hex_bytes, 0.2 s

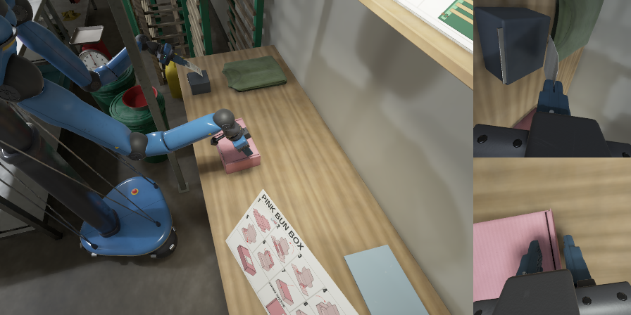R 34 828 649, 38 91 13, 33 0 -95, 32. L -291 794 1219, 83 55 5, 54 -83 15, 0. Base. Camera 970, -1 81 59, 100 1 0

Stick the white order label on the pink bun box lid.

800800800800800800A967FB8067F3800800800FF3800800800
